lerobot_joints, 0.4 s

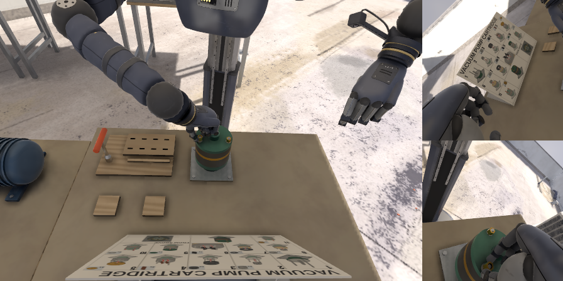R joints 75 13 -94 77 117 -75 -89, 428 37 1001, -2 2 -100, -82 57 3, 3, tips 16 34 125, 16 60 126, 7 44 74, -10 41 66, -21 39 59. L joints 39 102 -44 125 93 -43 3, 418 371 1150, 1 -1 -100, -91 42 -1, 15, tips 17 -26 106, 17 -68 108, 7 -44 74, -10 -40 66, -21 -39 59. Torso joints 839. Base. Camera 865 143 1490, -65 -11 -75, -23 97 6
{"right_j1.pos": 75.2, "right_j2.pos": 13.4, "right_j3.pos": -94.4, "right_j4.pos": 77.3, "right_j5.pos": 116.9, "right_j6.pos": -75.4, "right_j7.pos": -88.8, "right_grip.pos": 3, "right_thumb_x.pos": 15.6, "right_thumb_y.pos": 33.9, "right_thumb_z.pos": 124.6, "right_index_x.pos": 15.9, "right_index_y.pos": 59.7, "right_index_z.pos": 126.2, "right_middle_x.pos": 6.6, "right_middle_y.pos": 43.6, "right_middle_z.pos": 73.8, "right_ring_x.pos": -9.9, "right_ring_y.pos": 40.6, "right_ring_z.pos": 65.9, "right_little_x.pos": -21.4, "right_little_y.pos": 39.3, "right_little_z.pos": 59.3, "left_j1.pos": 38.7, "left_j2.pos": 102.1, "left_j3.pos": -43.9, "left_j4.pos": 125.5, "left_j5.pos": 93.4, "left_j6.pos": -43.4, "left_j7.pos": 3.0, "left_grip.pos": 15, "left_thumb_x.pos": 17.4, "left_thumb_y.pos": -26.2, "left_thumb_z.pos": 106.1, "left_index_x.pos": 17.3, "left_index_y.pos": -67.7, "left_index_z.pos": 108.2, "left_middle_x.pos": 6.6, "left_middle_y.pos": -43.7, "left_middle_z.pos": 73.8, "left_ring_x.pos": -10.1, "left_ring_y.pos": -40.3, "left_ring_z.pos": 66.2, "left_little_x.pos": -21.1, "left_little_y.pos": -39.0, "left_little_z.pos": 59.4, "t1.pos": 838.7, "forward.pos": 0.0, "left.pos": 0.0, "turn_left.pos": 0.0}

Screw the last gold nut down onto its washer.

{"right_j1.pos": 76.1, "right_j2.pos": 22.3, "right_j3.pos": -96.8, "right_j4.pos": 90.5, "right_j5.pos": 110.9, "right_j6.pos": -55.2, "right_j7.pos": -61.5, "right_grip.pos": 0, "right_thumb_x.pos": 16.6, "right_thumb_y.pos": 48.7, "right_thumb_z.pos": 119.8, "right_index_x.pos": 18.3, "right_index_y.pos": 42.4, "right_index_z.pos": 119.9, "right_middle_x.pos": 6.6, "right_middle_y.pos": 43.6, "right_middle_z.pos": 70.9, "right_ring_x.pos": -9.9, "right_ring_y.pos": 40.6, "right_ring_z.pos": 62.9, "right_little_x.pos": -20.9, "right_little_y.pos": 39.3, "right_little_z.pos": 56.3, "left_j1.pos": 38.8, "left_j2.pos": 102.2, "left_j3.pos": -43.7, "left_j4.pos": 125.5, "left_j5.pos": 93.5, "left_j6.pos": -43.6, "left_j7.pos": 3.0, "left_grip.pos": 16, "left_thumb_x.pos": 17.3, "left_thumb_y.pos": -25.5, "left_thumb_z.pos": 106.8, "left_index_x.pos": 17.3, "left_index_y.pos": -68.2, "left_index_z.pos": 108.1, "left_middle_x.pos": 6.6, "left_middle_y.pos": -43.8, "left_middle_z.pos": 73.7, "left_ring_x.pos": -10.1, "left_ring_y.pos": -39.5, "left_ring_z.pos": 66.0, "left_little_x.pos": -21.4, "left_little_y.pos": -39.4, "left_little_z.pos": 59.0, "t1.pos": 837.4, "forward.pos": 0.1, "left.pos": 0.0, "turn_left.pos": 0.0}
